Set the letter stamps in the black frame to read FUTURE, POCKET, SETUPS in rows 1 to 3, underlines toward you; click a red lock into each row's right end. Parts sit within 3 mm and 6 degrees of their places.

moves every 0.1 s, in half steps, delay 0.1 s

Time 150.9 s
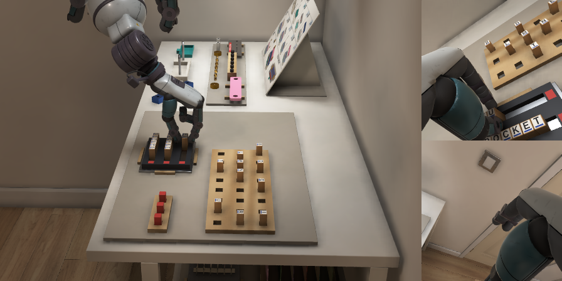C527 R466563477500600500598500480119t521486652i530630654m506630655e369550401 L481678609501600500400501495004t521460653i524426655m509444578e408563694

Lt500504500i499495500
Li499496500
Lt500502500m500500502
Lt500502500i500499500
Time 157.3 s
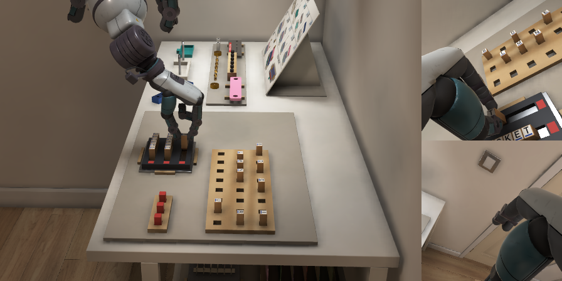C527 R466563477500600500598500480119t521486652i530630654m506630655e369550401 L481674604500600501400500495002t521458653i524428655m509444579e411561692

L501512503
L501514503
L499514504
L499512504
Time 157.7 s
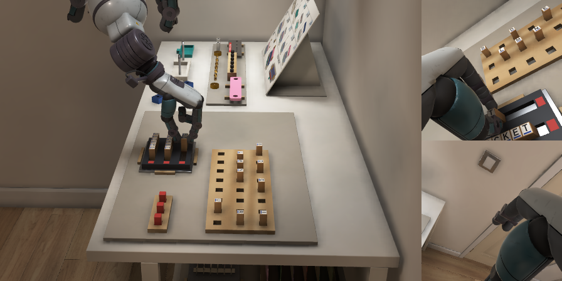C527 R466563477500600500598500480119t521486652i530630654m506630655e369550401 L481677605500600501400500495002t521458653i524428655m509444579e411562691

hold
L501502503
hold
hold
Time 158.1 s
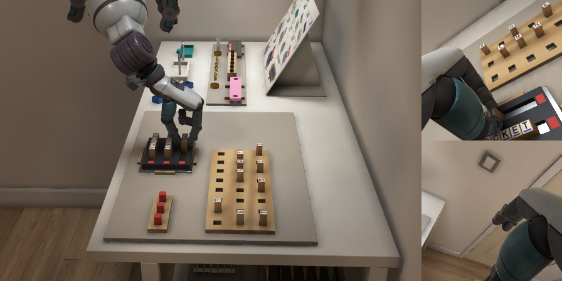C527 R466563477500600500598500480119t521486652i530630654m506630655e369550401 L481678605500600501400500495002t521458653i524428655m509444579e411563692

hold
Lt501496499i501504499
Lt501500500i500501500
L502500501t500501500i500499500
hold
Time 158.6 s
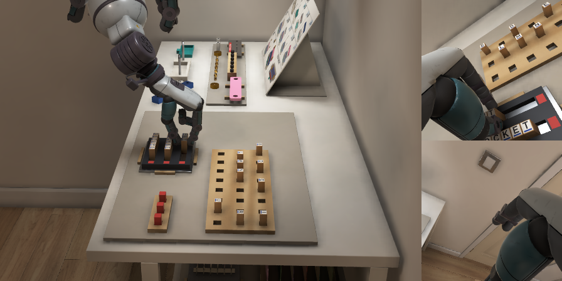C527 R466563477500600500598500480119t521486652i530630654m506630655e369550401 L481678606500600501400500495004t521460653i524427655m509444579e411563692

Lt500501500i500499500
Lt500501500i500499500
Lt500504500i499495500
Lt500504500i499496500
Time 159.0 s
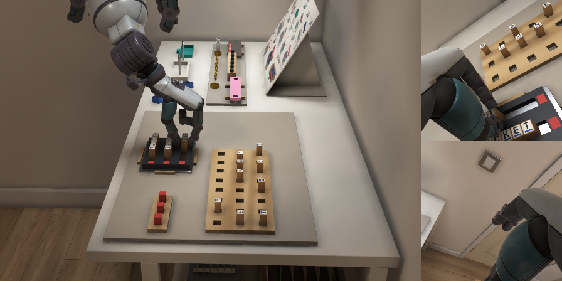C527 R466563477500600500598500480119t521486652i530630654m506630655e369550401 L481678606500600501400500495006t521461653i524425655m509444579e411563692

hold
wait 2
L501500498t500503500
L503500499
L504500501
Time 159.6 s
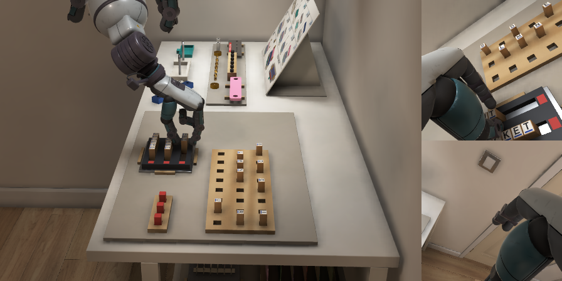C527 R466563477500600500598500480119t521486652i530630654m506630655e369550401 L482678605500600501400500495009t521463653i523422655m509444579e411563691

L504490501
L502470501e494482508
L504454491498500499500t500500501i500499499m500500502e498476503
L508448469t500498501i500499500m500501506e510476492
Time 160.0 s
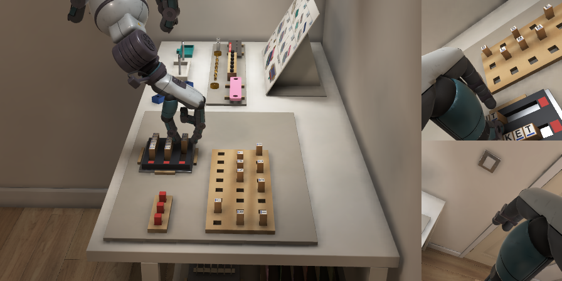C527 R466563477500600500598500480119t521486652i530630654m506630655e369550401 L482675606500600501400500495011t521465653i523422655m509444579e411562692

L516460443t500498500i500499500m500503507e533486469
L521482418502502501500m500501508e554498444
L527498401m500499505e566506426
L533502392500502500500m500499505e569508414
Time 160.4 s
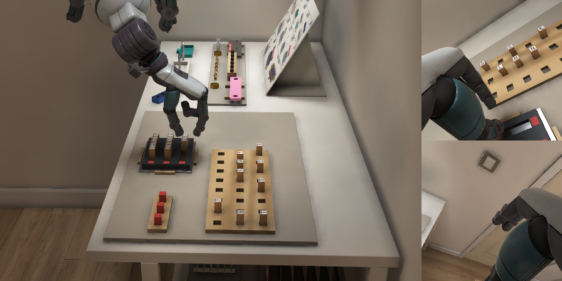C527 R466563477499600500598500480119t521486652i530630654m506630655e369550401 L485668593500600500400500496009t521463653i523421655m509447588e420559683

L532504389500502500500e567510410
L529502390500502500500m500500503e561512408
L529502390500502500500m500500502e554512407
L529502390498504499500e548512405
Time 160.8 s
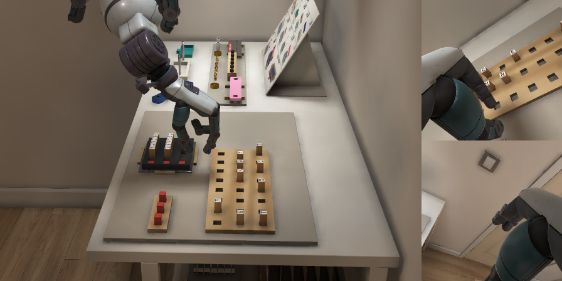C527 R466563477499600500598500480119t521486652i530630654m506630655e369550401 L492668571499600500400499497009t521463653i523421655m509446592e432561664

L529504390e544512404
L529504390e541514402
L528502399501502498500e535514408
L522506412e527514419
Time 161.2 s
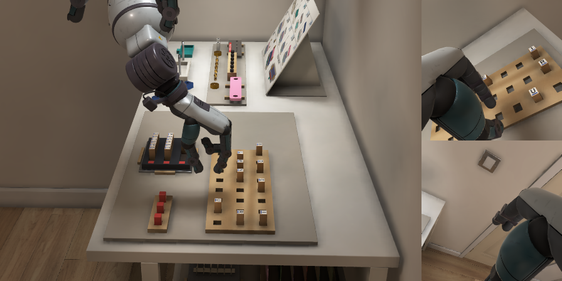C527 R466563477499600500598500480119t521486652i530630654m506630655e369550401 L498669552499600500400499499009t521463653i523421655m509446593e439563649

L517512434e517516437
L511522457e510518456
L506524480
hold
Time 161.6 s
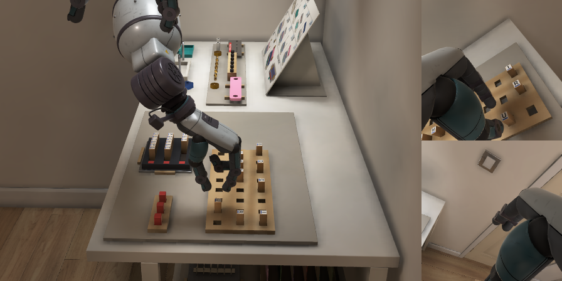C527 R466563477500600500598500480119t521486652i530630654m506630655e369550401 L502672537499600501400499499009t521463653i523421655m509446593e443567634

hold
L500498500498502499500
hold
hold
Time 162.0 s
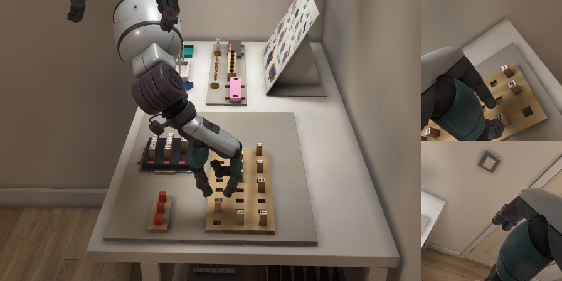C527 R466563477500600500598500480119t521486652i530630654m506630655e369550401 L502673536500600500400500500009t521463653i523421655m509446593e443567634

L500514500
L500526500
L500532500
L500524500
